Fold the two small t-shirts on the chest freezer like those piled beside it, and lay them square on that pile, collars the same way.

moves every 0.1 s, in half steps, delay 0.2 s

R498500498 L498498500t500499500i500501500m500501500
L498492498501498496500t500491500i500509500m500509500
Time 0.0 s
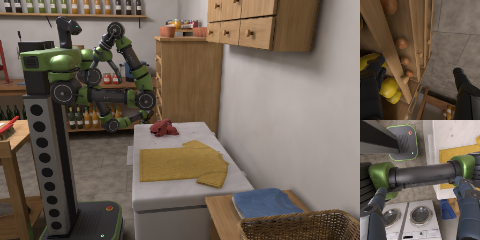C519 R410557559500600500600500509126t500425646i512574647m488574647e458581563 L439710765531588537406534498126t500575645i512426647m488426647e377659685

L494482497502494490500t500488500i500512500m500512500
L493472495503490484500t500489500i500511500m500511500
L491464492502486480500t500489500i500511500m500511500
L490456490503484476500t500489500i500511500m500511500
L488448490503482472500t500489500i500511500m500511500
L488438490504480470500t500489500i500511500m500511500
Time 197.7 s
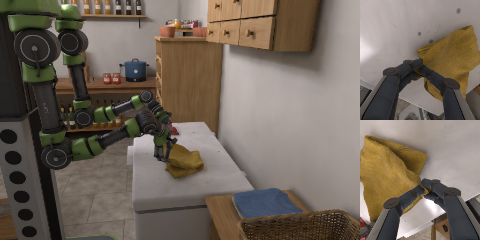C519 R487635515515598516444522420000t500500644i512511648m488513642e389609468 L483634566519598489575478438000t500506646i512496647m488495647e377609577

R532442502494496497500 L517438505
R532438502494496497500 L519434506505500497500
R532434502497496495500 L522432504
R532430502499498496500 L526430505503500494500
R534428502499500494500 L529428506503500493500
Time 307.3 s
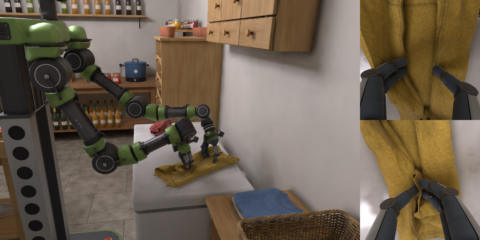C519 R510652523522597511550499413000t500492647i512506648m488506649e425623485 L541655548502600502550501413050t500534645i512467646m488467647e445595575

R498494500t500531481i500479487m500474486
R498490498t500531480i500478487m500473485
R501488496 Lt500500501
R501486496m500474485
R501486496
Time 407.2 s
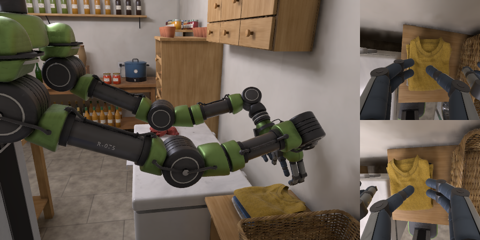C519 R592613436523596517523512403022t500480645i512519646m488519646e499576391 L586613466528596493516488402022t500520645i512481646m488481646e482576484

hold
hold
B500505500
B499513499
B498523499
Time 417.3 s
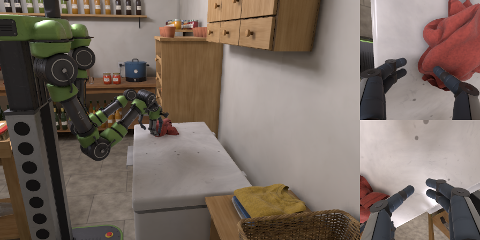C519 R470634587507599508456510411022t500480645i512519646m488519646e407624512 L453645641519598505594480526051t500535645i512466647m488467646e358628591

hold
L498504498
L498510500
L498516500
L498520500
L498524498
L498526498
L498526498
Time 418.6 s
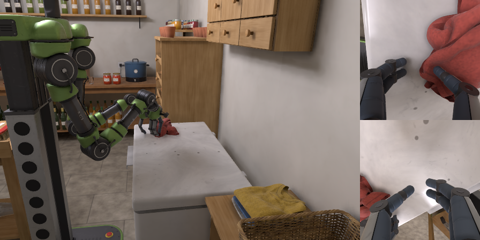C519 R470634587507599508456510411022t500480645i512519646m488519646e407624512 L453653641519598505594480526051t500535645i512466647m488467646e356627589

hold
hold
L506502501501500494500t500498500i500502500m500502500
L512502502502500488500t500495500i500505500m500504500
L512502502505500487500
L510504502505500487500t500495500i500504500m500504500
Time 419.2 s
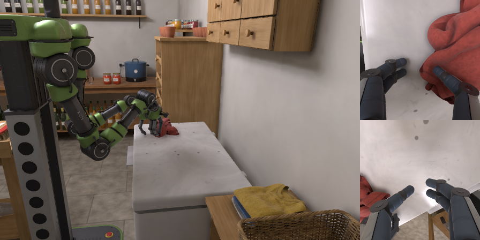C519 R470634587507599508456510411022t500480645i512519646m488519646e407624512 L453654641520598505594479526050t500534645i512467646m488467646e355627589

L508504502505500487500t500495500i500504500m500504500
L508504502503500486500t500495500i500504500m500504500
L508504502502500488500t500495500i500504501m500504501
L506502501502500488500t500496500i500504501m500503501
L506502501t500496500i500504501m500503501
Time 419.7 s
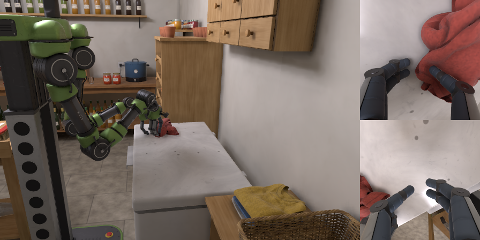C519 R470634587507599508456510411022t500480645i512519646m488519646e407624512 L456654641530595508592469525034t500525645i512475646m488474646e353627587

L508500502t500496500i500504500m500504500
L508500502t500496500i500505500m500504500
L508498502t500496500i500505500m500504500
Lt500496500m500504500
L502496500t500496500i500504500m500504500
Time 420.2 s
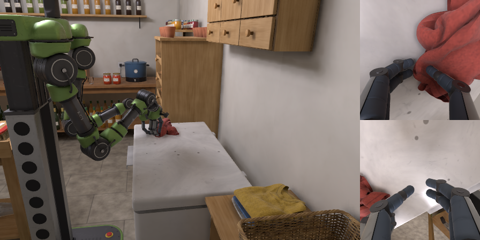C519 R470635587507599508456510411022t500480645i512519646m488519646e407624512 L457654642533594508591466525022t500520645i512481646m488480646e352627586

Lt500496500i500505500m500504500
Lt500496500m500504500
Lt500496500i500505500m500504500
Lt500496500i500505500m500504500
Lt500496500i500505500m500504500
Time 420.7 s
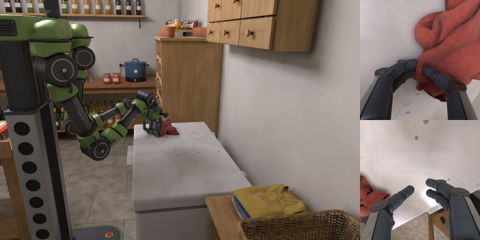C519 R470634587507599508456510411022t500480645i512519646m488519646e407624512 L458654642533594508591466525010t500514645i512487647m488485646e353627587

Lt500496500i500505500m500504500
Lt500495500i500505500m500505500
Lt500495500i500506500m500505500
Lt500495500i500506500m500505500
Lt500494499i500507499m500506499
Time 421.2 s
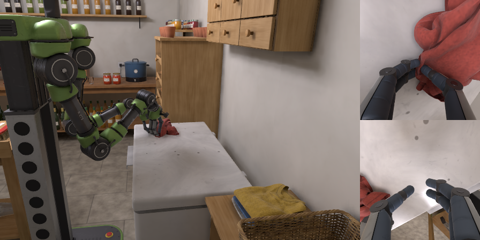C519 R470634587507599508456510411022t500480645i512519646m488519646e407624512 L458654642533594509591466525001t500509646i512493647m488489647e353627587

Lt500499499m500507499
Lm500508499
Li500504499m500508499
Lt500496498i500504498m500503498
R498498498 L500496498t500485494i500511495m500510495
R500498492504500501500 L500486500t500475487i500519490m500518490
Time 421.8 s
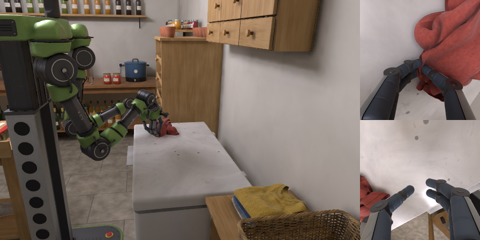C519 R470634587507599508456510411022t500480645i512519646m488519646e407624512 L458654642533594508591466525000t500512647i512496648m488494648e353627587

R503498484506502501500 L500474500t500469482i500524486m500524487
R504498478508504502500 L498462500
R507496475510504502500 L498456498
R505498472510504502500 L500450498
R508498471512504502500 L500448498
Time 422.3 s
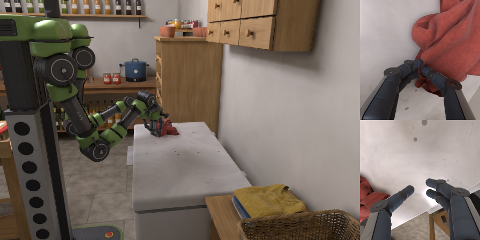C519 R471634585507599511455513412022t500480645i512519646m488519646e407624510 L458650642533594509591466525000t500509646i512497647m488494647e354627587

R508498469512504500500 L502444498
R508498467514506503500 L502444498502502498500
R509496463514506503500 L507440497503506496500
R509496461514506503500 L511440494505510497500
R509498461514506503500 L518438491505514495500
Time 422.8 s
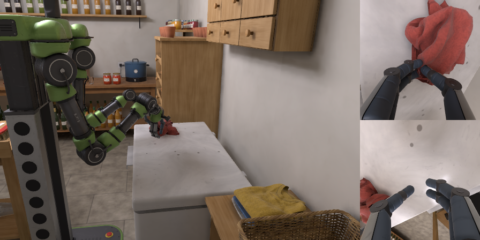C519 R473634578506598520451520415022t500480645i512519646m488519646e404626504 L459638642534594509591465524000t500509646i512497647m488494647e358628590

R512498459516506503500 L523438486505514495500
R512498458516506503500 L532436484505514493500
R512498458518506501500 L536434480505516493500
R513496456518506501500 L541434475505516493500
R513498456518506503500 L544434472505516493500
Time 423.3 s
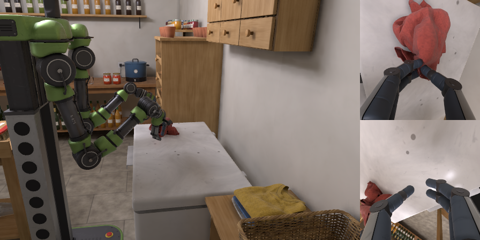C519 R475633570505595531447528420022t500480645i512519646m488519646e400628498 L465625640538592509591461513000t500509646i512497647m488494647e366629595

R513498454518506503500 L546434470505516493500
R513498454518508503500 L547434468506516491500
R513496454518508503500 L545434468506518491500
R513496456518508503500 L541436467506518491500
R513498456518506503500 L537436466507518493500
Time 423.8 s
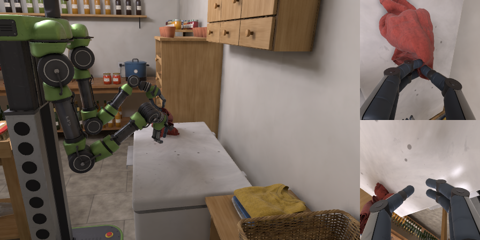C519 R479633561504591542443537427022t500480645i512519646m488519646e396629493 L475612634544589508590456501000t500509646i512497647m488495647e377629602

R513498456518506503500 L535438466509516494500
R513498456518506503500 L533438464509516494500
R512498458518508503500 L531440463509516494500
R510498457518506503500 L530442461509516494500
R510498459516506503500 L530446459511516494500
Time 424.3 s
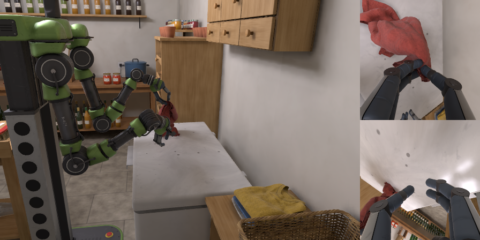C519 R481633554504585552439544434022t500480645i512519646m488519646e393629491 L482601628549587508587452489000t500509646i512497647m488495647e387627605

R510498459516506501500 L528448459511516496500
R511498461516506501500 L526450458509516496500
R509498463514506503500 L524452460509514496500
R509498465514506503500 L524456462509514496500
R508498467512506502500 L522458461507512495500
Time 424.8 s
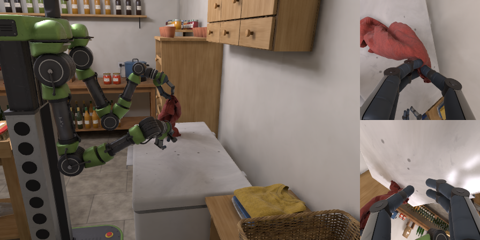C519 R484632545505578563435550443022t500480645i512519646m488519646e390629489 L489589619553585508583451475000t500509646i512497647m488495647e401624607

R508498469512504502500 L519462463507512495500
R507498473512504502500 L517464465507510495500
R507498475510504502500 L515468466507510497500
R505500476510504502500 L514470470507510497500
R504500480508504502500 L511474474505508497500
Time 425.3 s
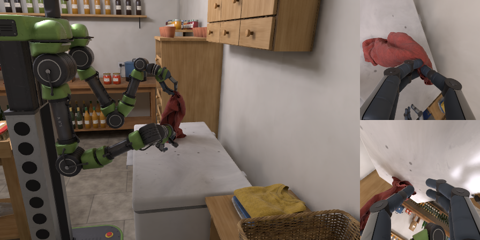C519 R486632539506572569432553450022t500480645i512519646m488519646e389629489 L493582611556583509580450466000t500509646i512497647m488495647e409621605

R503498486 L507482483
L502490490
R498498498
hold
hold
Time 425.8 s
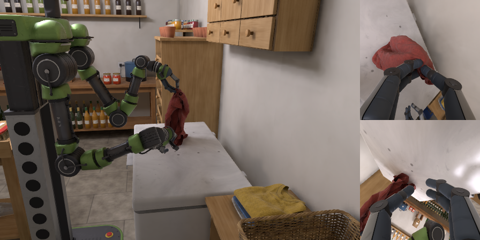C519 R487632536507570571431555453022t500480645i512519646m488519646e389629489 L495578608557582509578450462000t500509646i512497647m488495647e413619604

hold
hold
hold
L498500502
hold
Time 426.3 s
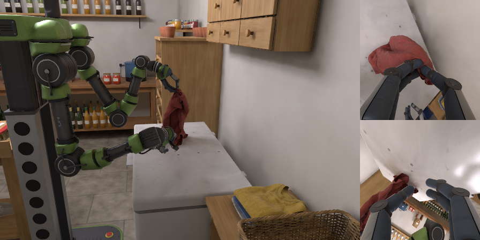C519 R487632536507570571431555453022t500480645i512519646m488519646e389629489 L495578608557582508578450462000t500509646i512497647m488495647e413619604

hold
hold
hold
R498494500 L498494500
R498484500e502486500 L498484500e502486500
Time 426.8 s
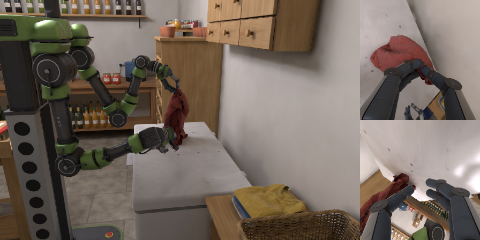C519 R487632536507570571431555453022t500480645i512519646m488519646e389629489 L495578608557582508578450462000t500509646i512497647m488495647e412619604

R498472500e502474500 L498472500e502472500
R498460500e502458500 L496460499e500458500
R498450500e502452500 L496448501e502450500
R498438500e506446499 L496436501e510442502
R498434500e506446499 L498432500e514438503
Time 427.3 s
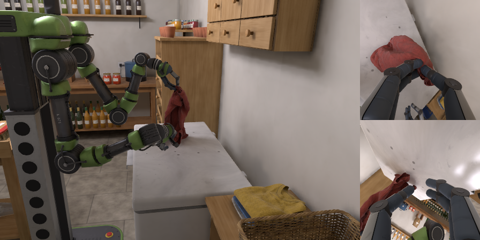C519 R487627536507570571431555453022t500480645i512519646m488519646e389626489 L495574608557582508578450462000t500509646i512497647m488495647e413616605

R498436500e506446499 L498436500e510440502
R498442500e504446501 L498442500e504444501
R498446500e502446500 L498448500e500446500
R498446500e502446500 L496446499e500446500
R498448500e500446500 L496448499e498446500
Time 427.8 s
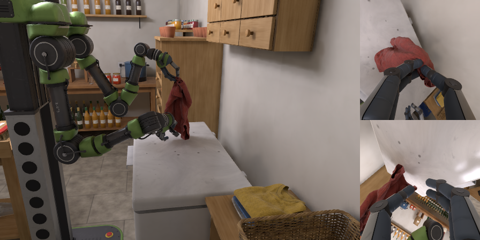C519 R487613536507570571431555453022t500480645i512519646m488519646e389613489 L495560608557582508578450462000t500509646i512497647m488495647e415602605

R498446500e502446500 L496444499e500444500
R498448500e500446500 L498446500e500446500
R498444500e502446500 L498444500e502444500
R498446500e500446500 L498446500e500446500
R498444500e502446500 L498444500e502444500
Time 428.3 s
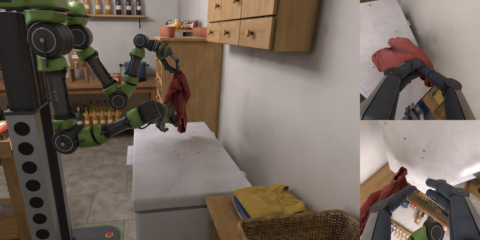C519 R487604536507570571431555453022t500480645i512519646m488519646e389604489 L495550608557582508578450462000t500509646i512497647m488495647e414593605

R498444500e502446500 L496444499e502444500
R496444501e502446500 L496444499e502444500
R496444501e502446500 L496444499e502446500
R496448499e500446500 L498446500e500446500
R498448500e502446500 L498446500e500446500
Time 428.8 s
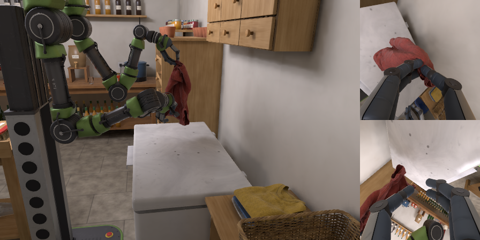C519 R487592536507570571431555453022t500480645i512519646m488519646e389593489 L495539608557582508578450462000t500509646i512497647m488495647e414582605

R498446500e502446500 L498446500e500446500
R498446500e502446500 L496446499e500446500
R498446500e502446500 L496448499e498446500
R498452500e500446500 L496452501e494450499
R498462500e498450500 L498462502e488456498
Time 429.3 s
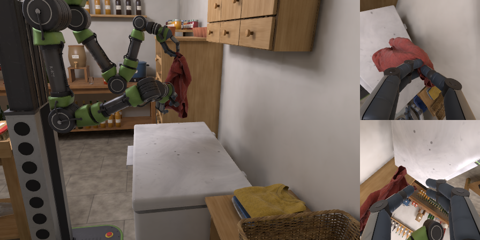C519 R487581536507570571431555453022t500480645i512519646m488519646e389580489 L495527608557582508578450462000t500509646i512497647m488495647e414569605

R498474500e498464500 L498474500e490470498
hold
hold
hold
hold
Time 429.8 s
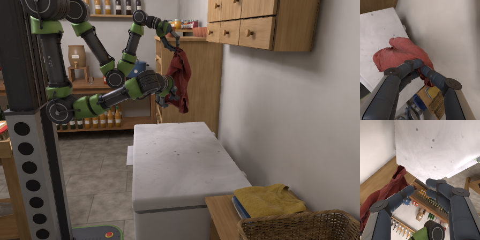C519 R487576536507570571431555453022t500480645i512519646m488519646e389573489 L495522608557582508578450462000t500509646i512497647m488495647e412563604

hold
R499494504505498495500 L496496501
R502492511510494492500
R505488515514492489500
R508486520517490487500
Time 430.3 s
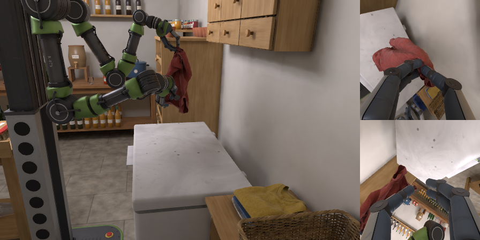C519 R487575537507569572432556453022t500480645i512519646m488519646e389573489 L495522608557582508578450462000t500509646i512497647m488495647e412563604

R512484523521488484500
R513484527524488482500
R515482527526486481500
R515480529526486481500
R517480530526486479500
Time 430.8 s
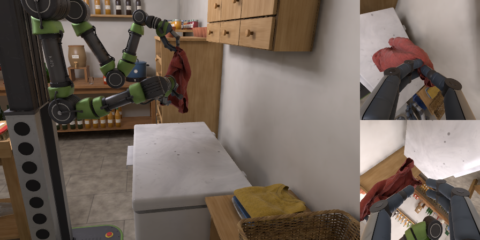C519 R490573541508558581442569457022t500480645i512519646m488519646e391573489 L495522608557582508578450462000t500509646i512497647m488495647e412563605

R516480532528486479500
R516480532529486477500
R516480532529486477500
R514480531526486479500
R515480529526486481500
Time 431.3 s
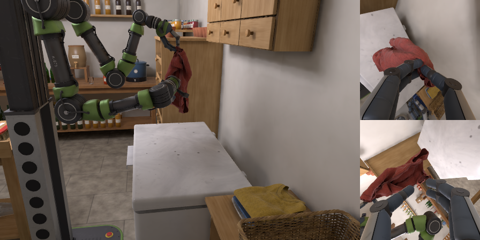C519 R494568549506538592459585467022t500480645i512519646m488519646e397572489 L495522608557582508578450462000t500509646i512497647m488495647e412563605

R513482527524486482500
R512484525521488484500
R510486520519490485500
R509488516517492487500
R504492511
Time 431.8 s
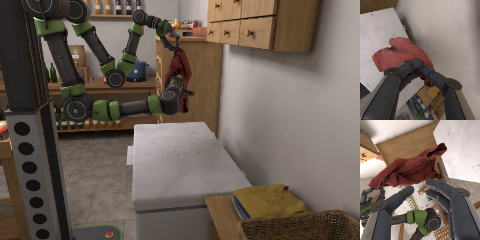C519 R497564554501522598473594479022t500480645i512519646m488519646e405571490 L495522608557582508578450462000t500509646i512497647m488495647e412563605

hold
hold
hold
R498498500
hold
R499494504t500491500i500509500m500509500
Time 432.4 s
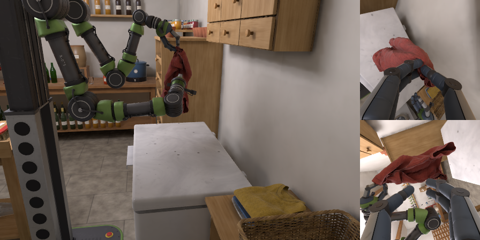C519 R498563556499517598477596483022t500480645i512519646m488519646e408570491 L495522608557582508578450462000t500509646i512497647m488495647e412563605

R500484510497498504500t500489500i500511500m500511500
R503472517495498507500i500509500
R506464523492498511500
R507456528490498512500
R506452532490498512500
R508448534489498514500
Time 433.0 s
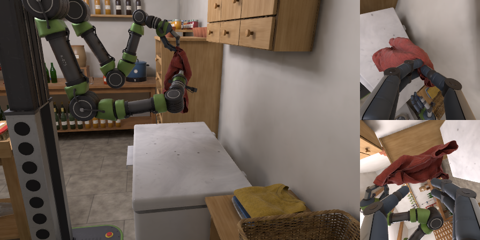C519 R499559559497520598473594480043t500470645i512529647m488529646e410570492 L495522608557582508578450462000t500509646i512497647m488495647e412563605

R509444536489498516500
R511440539487498516500
R510438543486498518500
R510436543486498518500
R510436543486498518500
